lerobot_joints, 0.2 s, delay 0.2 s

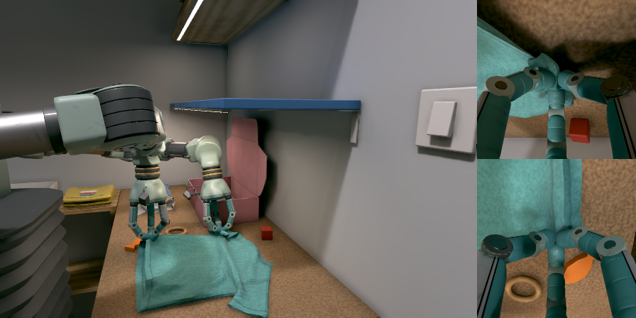R joints 100 -8 -105 89 -108 94 98, 410 112 59, 0 -8 -100, -85 53 -5, 2, tips 0 -10 144, 7 3 143, -8 4 143. L joints 77 36 -77 78 -121 93 107, 605 181 30, 10 -28 -96, -5 96 -28, 3, tips 0 9 144, 8 -4 143, -9 -5 144. Torso joints 268. Base. Camera 465 -637 385, 23 96 -17, 97 -23 1
{"right_j1.pos": 100.1, "right_j2.pos": -7.6, "right_j3.pos": -104.9, "right_j4.pos": 89.2, "right_j5.pos": -107.7, "right_j6.pos": 94.4, "right_j7.pos": 97.7, "right_grip.pos": 1, "right_thumb_x.pos": 0.0, "right_thumb_y.pos": -9.7, "right_thumb_z.pos": 144.0, "right_index_x.pos": 7.2, "right_index_y.pos": 3.5, "right_index_z.pos": 143.1, "right_middle_x.pos": -7.6, "right_middle_y.pos": 3.9, "right_middle_z.pos": 143.3, "left_j1.pos": 77.3, "left_j2.pos": 35.7, "left_j3.pos": -77.2, "left_j4.pos": 78.4, "left_j5.pos": -120.8, "left_j6.pos": 93.1, "left_j7.pos": 106.6, "left_grip.pos": 2, "left_thumb_x.pos": 0.0, "left_thumb_y.pos": 9.5, "left_thumb_z.pos": 143.8, "left_index_x.pos": 8.2, "left_index_y.pos": -4.5, "left_index_z.pos": 142.9, "left_middle_x.pos": -8.5, "left_middle_y.pos": -4.7, "left_middle_z.pos": 143.5, "t1.pos": 267.7, "forward.pos": 0.0, "left.pos": 0.0, "turn_left.pos": 0.0}

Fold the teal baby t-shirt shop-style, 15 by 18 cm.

{"right_j1.pos": 103.7, "right_j2.pos": -15.2, "right_j3.pos": -106.3, "right_j4.pos": 81.7, "right_j5.pos": -104.4, "right_j6.pos": 101.1, "right_j7.pos": 93.2, "right_grip.pos": 7, "right_thumb_x.pos": 0.0, "right_thumb_y.pos": 8.0, "right_thumb_z.pos": 133.0, "right_index_x.pos": -13.6, "right_index_y.pos": -7.6, "right_index_z.pos": 126.9, "right_middle_x.pos": 14.4, "right_middle_y.pos": -8.1, "right_middle_z.pos": 126.4, "left_j1.pos": 77.3, "left_j2.pos": 35.6, "left_j3.pos": -77.2, "left_j4.pos": 78.3, "left_j5.pos": -120.8, "left_j6.pos": 93.1, "left_j7.pos": 106.6, "left_grip.pos": 6, "left_thumb_x.pos": 0.0, "left_thumb_y.pos": -6.9, "left_thumb_z.pos": 133.0, "left_index_x.pos": -13.2, "left_index_y.pos": 7.6, "left_index_z.pos": 126.9, "left_middle_x.pos": 13.1, "left_middle_y.pos": 7.6, "left_middle_z.pos": 127.2, "t1.pos": 267.7, "forward.pos": 0.0, "left.pos": -0.2, "turn_left.pos": 0.0}
